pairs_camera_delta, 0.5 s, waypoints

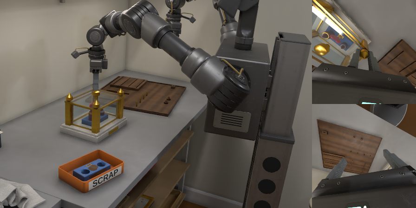R 67 -254 1671, -8 93 34, 22 35 -91, 110. L -248 -74 1516, -8 93 35, -12 -36 93, 25. Base. Camera 1423, 8 -93 -35

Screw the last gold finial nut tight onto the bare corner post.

R: position x=-1 y=+0 z=-1 | L: position x=-2 y=+0 z=-1 rotation rx=-5.2 ry=+58.4 rz=+22.1 grip=-7 | base forward=+0 left=+0 turn_left=+0.0
